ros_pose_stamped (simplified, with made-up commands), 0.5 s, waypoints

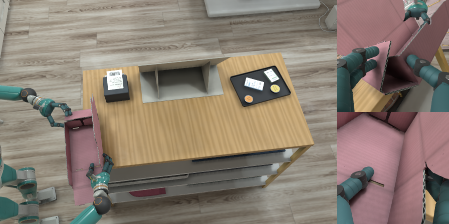R 536 -80 851, 4 92 -39, 90 14 42, 59, tips 0 -38 145, 12 38 146, -12 38 147. L 424 150 894, 65 -76 -1, -62 -52 -59, 44, tips 0 30 145, 12 -28 146, -12 -33 147. Base. Camera 697 -610 2203, 14 45 -88, 96 -27 1
right_pose: {position: {x: 0.5364, y: -0.0801, z: 0.8513}, orientation: {x: -0.448, y: -0.701, z: -0.479, w: 0.278}}
right_gripper: {position: 0.0591}
right_thumb: {thumb_x: 0.0000, thumb_y: -0.0383, thumb_z: 0.1455}
right_index: {index_x: 0.0115, index_y: 0.0378, index_z: 0.1465}
right_middle: {middle_x: -0.0115, middle_y: 0.0380, middle_z: 0.1467}
left_pose: {position: {x: 0.4239, y: 0.1502, z: 0.8941}, orientation: {x: 0.522, y: -0.482, z: 0.698, w: 0.081}}
left_gripper: {position: 0.0436}
left_thumb: {thumb_x: 0.0000, thumb_y: 0.0303, thumb_z: 0.1449}
left_index: {index_x: 0.0115, index_y: -0.0283, index_z: 0.1459}
left_middle: {middle_x: -0.0115, middle_y: -0.0325, middle_z: 0.1467}
base: {forward: 0.0000, left: 0.0000, turn_left: 0.000}

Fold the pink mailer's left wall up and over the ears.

right_pose: {position: {x: 0.5369, y: -0.0800, z: 0.8401}, orientation: {x: -0.446, y: -0.707, z: -0.478, w: 0.268}}
right_gripper: {position: 0.0622}
right_thumb: {thumb_x: 0.0000, thumb_y: -0.0435, thumb_z: 0.1460}
right_index: {index_x: 0.0115, index_y: 0.0325, index_z: 0.1464}
right_middle: {middle_x: -0.0115, middle_y: 0.0376, middle_z: 0.1468}
left_pose: {position: {x: 0.4243, y: 0.1407, z: 0.8887}, orientation: {x: 0.434, y: -0.609, z: 0.657, w: 0.096}}
left_gripper: {position: 0.0444}
left_thumb: {thumb_x: 0.0000, thumb_y: 0.0316, thumb_z: 0.1446}
left_index: {index_x: 0.0115, index_y: -0.0294, index_z: 0.1458}
left_middle: {middle_x: -0.0115, middle_y: -0.0328, middle_z: 0.1467}
